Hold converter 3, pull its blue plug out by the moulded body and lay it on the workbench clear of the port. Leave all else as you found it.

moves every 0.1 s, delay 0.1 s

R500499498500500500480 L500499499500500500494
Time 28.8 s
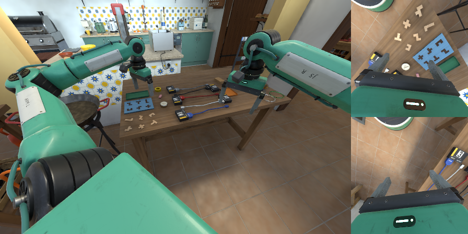C542 R562576348501600499420501560110e615542274 L458585393500600500421500561110e383549342

R497501500502501502500 L504500499500501500500
R492505503505502504500 L511502499501503500500
R486510506509503507500 L520504499501505499500e510495509
R479515508512505510500 L528506499501507498500e515490512
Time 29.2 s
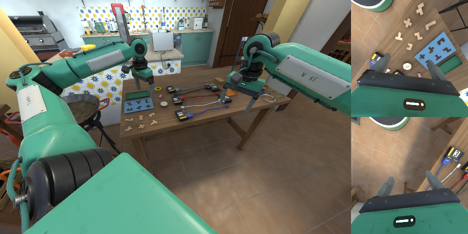C542 R560577349497600504422495562090e615543274 L462586394501600501422500563104e384548343

R476517510514506512500 L532508500501508498500
R476517511514505513500 L533508500502509498500
R476516511515505513500 L532510500502509498500
R476515511515506513500 L532510500502508498500e521495515
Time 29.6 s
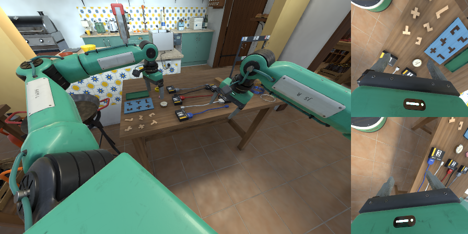C542 R549585354481595525430469564090e619553272 L475590394503600502431501572104e391543348

R476515510514506512500 L531511500501508498500
R476516511514506512500 L531512500501508498500
R476516511515505513500 L531513500502509498500
R477515510515505513500 L531514499502509498500
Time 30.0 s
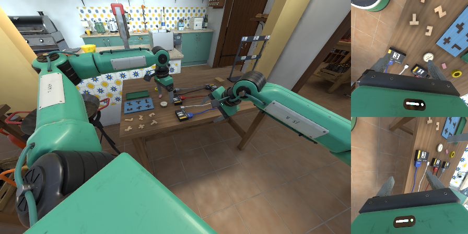C542 R539592359468583546443444560090e621565270 L488595395506600503440501580104e400541354

R477514510515506512500 L530515499502508498500
R477514510515506512500 L529516500501508498500
R477514510515506513500 L527517500501509498500
R478515510515506513500 L527519500502509498500e521499510
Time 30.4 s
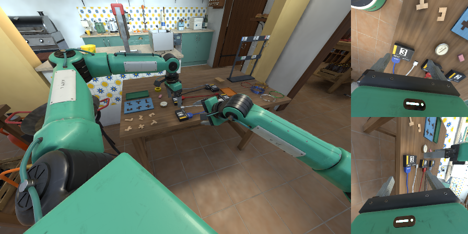C542 R529599364459563566460423550090e621580269 L501603395509600504451501587104e409539359

R479514509514505512500 L524520500502508498500e520499509
R480512508513505511500 L521520499502507498500
R483509506511504509500 L516517499501506498500
R488507504508503506500 L511513499501505499500
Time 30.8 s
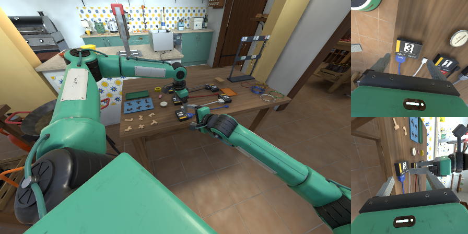C542 R519605369455541579479409535090e614600266 L511612395512599505462500592104e417540363

R494503502505502504500 L506507499
hold
hold
hold
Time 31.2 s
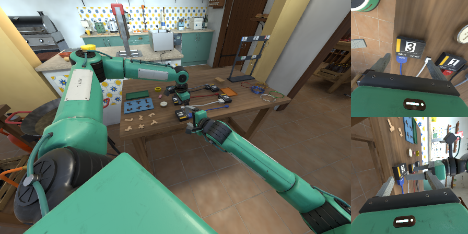C542 R517607370455534583484406530090e609610264 L513615396513599505465500594104e420541364

hold
hold
R501498497 L500497498
hold
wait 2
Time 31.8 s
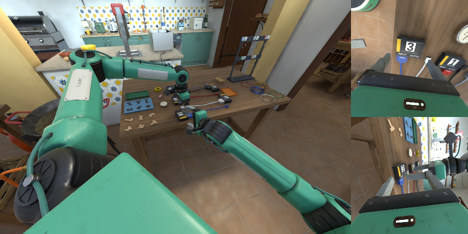C542 R517607369455534583484406530090e609610264 L513614395513599505465500594104e420541364

R499504501503500502460 L501504498
R498509503507500504500 L502509498
R497514504511500506500 L503515499
R496517505514500507500e472549476 L503518500
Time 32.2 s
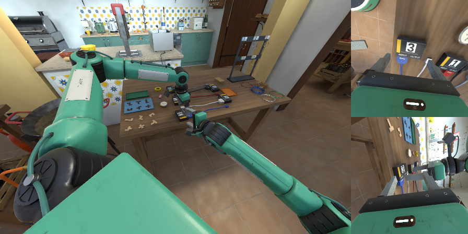C542 R517609370454529584486404526062e608614262 L514617395513599505465500594104e421542364

R496519505514500507500e459558471 L503520499
R497518504513500507500e458550472 L503518499500500499500
R499512502510501505500e470531481 L502512499
R500506501506501503500e483516490 L501506500
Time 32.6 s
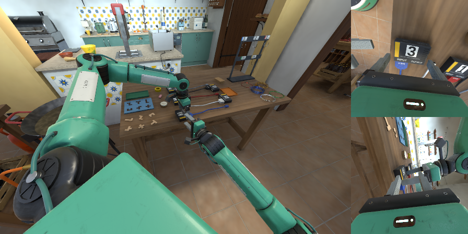C542 R515616373452508587496400507050e593635251 L515625395513599505465500594104e423544366

R500502500503500502500e490508495 L501503499
R500502500502500502500 L500501499500500500460
L500500499500500500460
R500500499 L500500499500500500460
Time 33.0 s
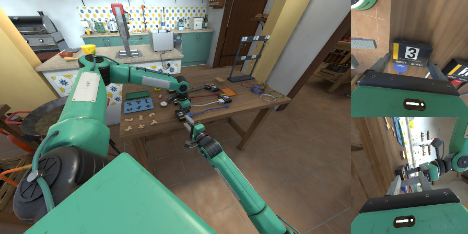C542 R515619374452501588500400501050e588640248 L515627396513599505465500594103e423545366

Re496502499 L500500498500500500490
L500500498500500500490
L500500499500500500490
hold
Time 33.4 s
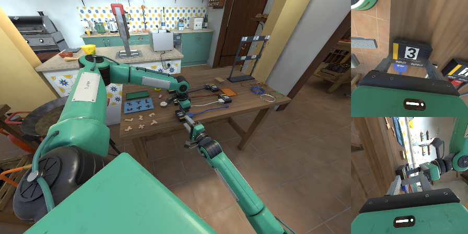C542 R515619374452500588500400500050e587641247 L515628396513599505465500594090e424545366

hold
hold
L500490498
R499499500 L501480497e499491498
R497498503501500500500e493501503 L502475494501499500500
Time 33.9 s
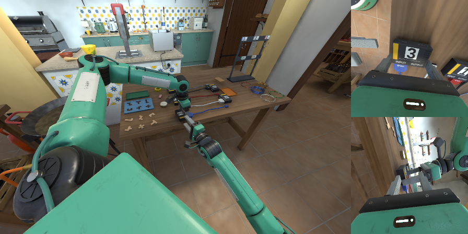C542 R515619374452500588500400501050e587641247 L515625396514599505465501594090e423545366

R496498506e489501505 L503478491500497501500
R494499509e488499508 L504486488500496500500
R494499512e487498510 L505494486500495500500
R495498510e489498509 L504497489500496500500
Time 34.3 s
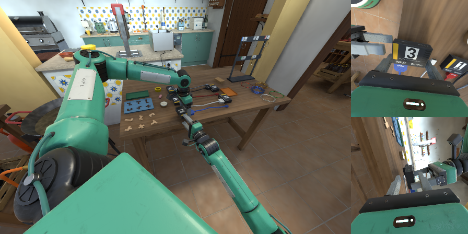C542 R512619377452500588500400500050e583641249 L517618392513599506460500592090e423541365

R497499505e492499505 L502497493500498500500
R498499502 L501498495500499500500
R499499500500500500460
R500499500500500500460e495501501 L501498497
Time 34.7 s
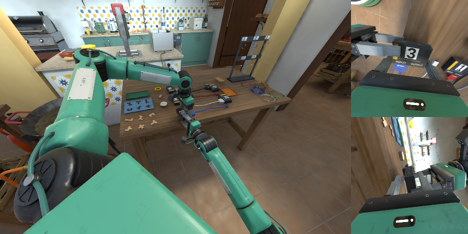C542 R511619380452500588500400500050e579641251 L518618389513599506457500590090e423540365

R500499500500500500460 L501498497500499500500
R499499499500500500471
hold
hold
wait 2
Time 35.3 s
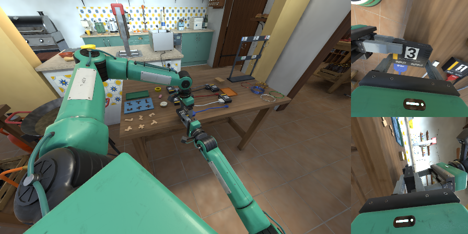C542 R511619380452500588500400500025e578641251 L518618389512599506457500590090e423540365

L501499498500500500516
hold
R499498499
L500498499
L503498501
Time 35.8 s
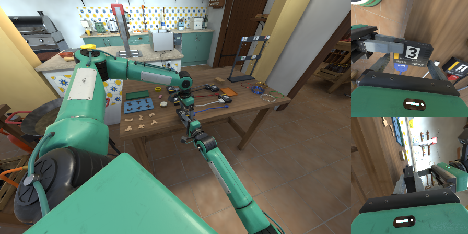C542 R511619380452500588500400500025e577642251 L518618389512599506457500590106e424540365

L509499504501499500500
L514499505
L516499505
L513499501
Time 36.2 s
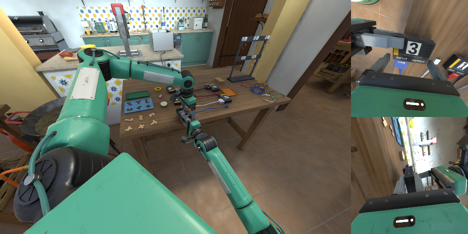C542 R511619380452500588500400500025e577642251 L521618391512599506456500590106e427540366

L509500494
L507500490
L505500491
L503499493
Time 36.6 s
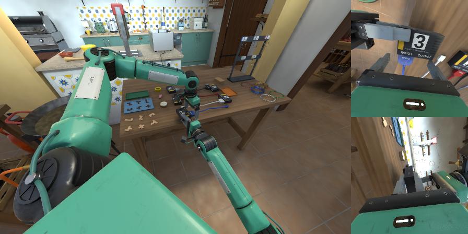C542 R511619380452500588500400500025e577642251 L526619390512599506456500590106e431540367

L501499495
L501499497500500500460
L501499498500500500460
L501499498500500500460
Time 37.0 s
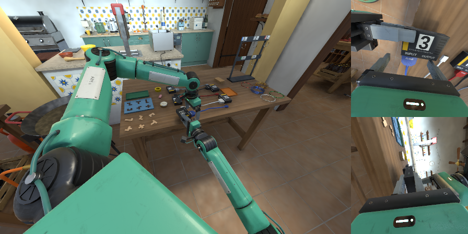C542 R511619380452500588500400500025e577642251 L527619388512599506456500590095e432540367

L500499498500500500460
L500499498500500500460
L500498499500500500460
hold
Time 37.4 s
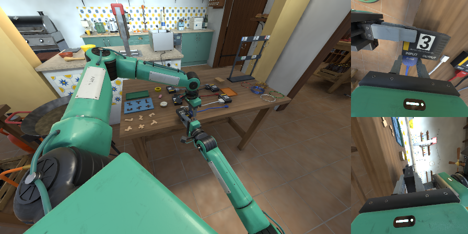C542 R511619380452500588500400500025e577642251 L527619388512599506456500590039e432540367

hold
L500499498
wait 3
L502499500
L505498501
L508498502
R498498498501500500500 L510498504
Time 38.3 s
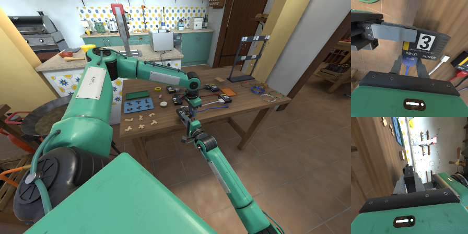C542 R511619381452500588500400500025e577642251 L527619388512599506456500590039e433540368

L514498506e514497502
L518497508
L518497508501501498500
L513501507501502499500
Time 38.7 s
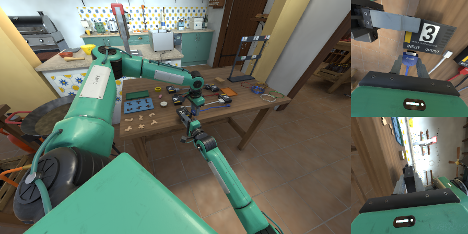C542 R511619381452500588500400500025e576642251 L532619390512599506456500590039e438539368

L512505512501504500500
L511509517500505500500
L507516514500505500500
L503519508501504500500
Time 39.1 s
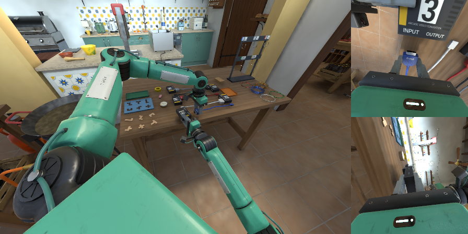C542 R511619381452500588500400500025e577642251 L538621396512599505461500592039e444541370

L501516503501503500500
R500498498 L500510500500503499500e504504501
L500505499e503503501
hold
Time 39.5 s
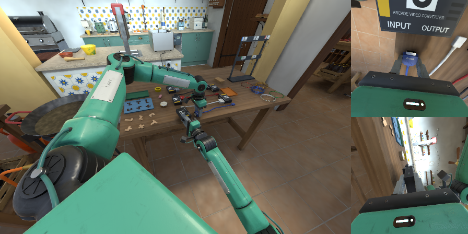C542 R511619380452500588500400500025e576642251 L538629398513599505466500594039e447545371

hold
hold
L500498498500500500523
hold
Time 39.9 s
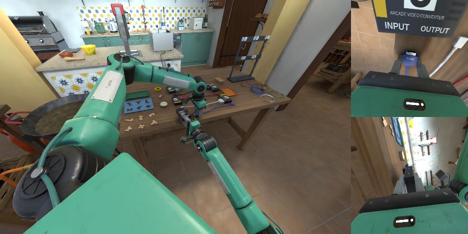C542 R511619380452500588500400500025e577642251 L538630399513599504467500594039e446546371

hold
L500499499
L500497499
L500490499501499500500
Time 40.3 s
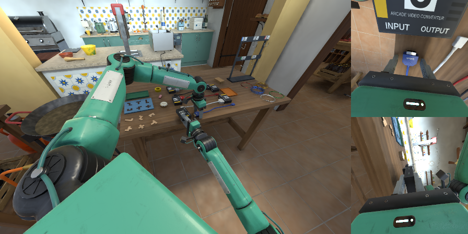C542 R511619380452500588500400500025e577642251 L538629398513599504467500594062e446546371

L499480498501498500540
L493471496500497501540
L485470493500496501538e484485495
L475479489500496500500
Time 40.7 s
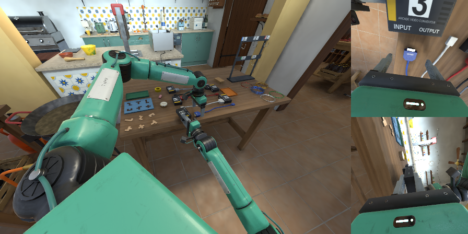C542 R511619380452500588500400500025e576642251 L536621398513599505463500593105e444543370

L468491484500496500500
L466500484500497500500
L469503485500497500500
L478502489
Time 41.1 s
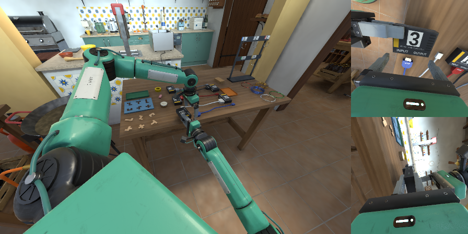C542 R511619380452500588500400500025e577642251 L523618392513599506458500591110e430540367

L488501492500499501500
L494501496500499501500
L497500497500499501460e501499500
L498499498500500500460e502498500
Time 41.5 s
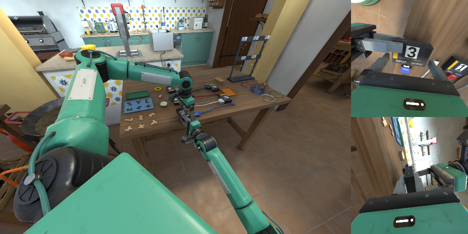C542 R511619381452500588500400500025e577642251 L518618390512599507456499590110e424541365

L499499498500500500460
L499499498500500500460
L500498498500500500490
L500498499500500500490
L500499499500500500490
hold
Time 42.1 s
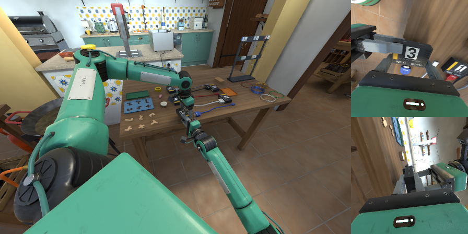C542 R511619380452500588500400500025e577642251 L518618389512599507456499590090e423540365

hold
R500498499501500500525
hold
hold
hold
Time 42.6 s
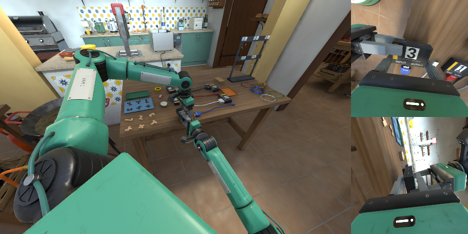C542 R511619381452500588500400499046e577641251 L517619389512599507456499590090e423541365

hold
R502499495 L500498500500501500500
R505499491 L499498503500502500500
R508499485e500509486 L497498507500503500500
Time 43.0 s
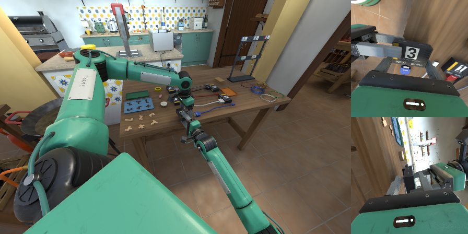C542 R511619380452499588500400499050e577642251 L517619389512599506457500590090e423541365

R511499479 L496499510500504500500
R512499478 L496504510500505500500
R510498482 L497511508500504500500
R506499488 L498517505500503500500
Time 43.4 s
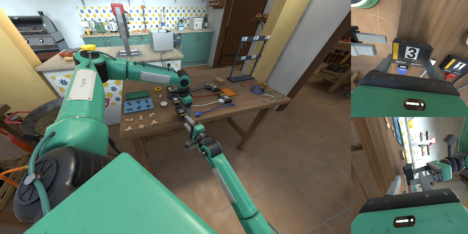C542 R515619373452499588500400499050e579646244 L516619394513599505462500593090e423542365

R502498494 L498519503
R501499497 L499515500
L500506499
hold
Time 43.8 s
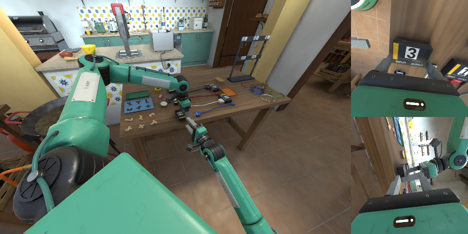C542 R517619370452500588500400499050e580647241 L515627396513599505465500594090e423545366

hold
L500499498500500500514
hold
hold
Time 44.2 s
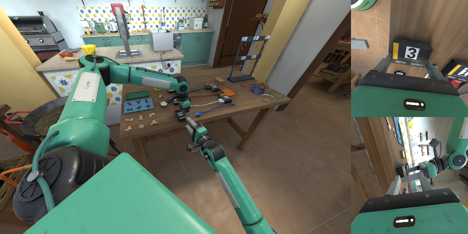C542 R517619370452499588500400499050e581647241 L515628396513599505465500594104e424545366

R502498496 L499492499e502496500
R504499492 L498482498e498492498
R506499487 L497468497e494490496
R508499483 L495458497e490488494
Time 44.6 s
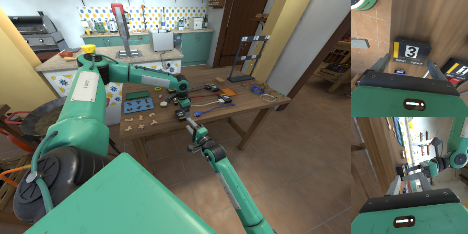C542 R518619368452499588500400499050e581647239 L515625395513599505465500594104e423544366

R509499483 L495457497e491487494
R507499486 L496463497
R504499491 L497476497
L498490498
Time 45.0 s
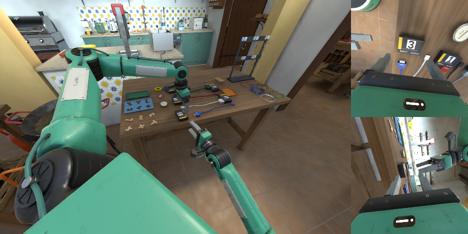C542 R521619362452499588500400499050e584649234 L513608395513599505465500594104e418539363

R500499499
hold
L501499499
hold
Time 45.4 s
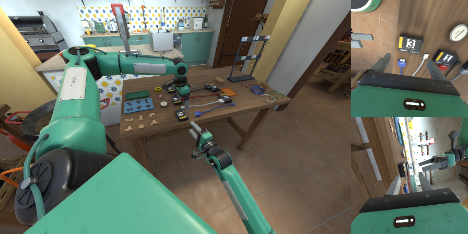C542 R521619361452499588500400499050e585649233 L512605395513599505465500594104e418538363

hold
L501499499
hold
hold
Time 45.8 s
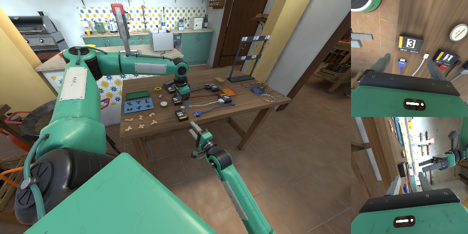C542 R521619361452499588500400499050e585649233 L513606395513599505465500594104e418538363

hold
hold
hold
hold
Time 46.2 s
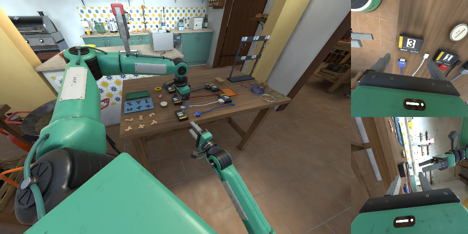C542 R521619361452499588500400499050e585649233 L513606395513599505465500594104e418538363

hold
hold
hold
hold
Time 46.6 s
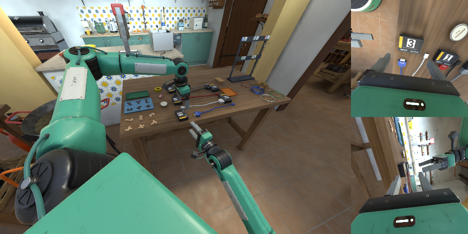C542 R521619361452499588500400499050e585649233 L513606395513599505465500594104e418538363

done
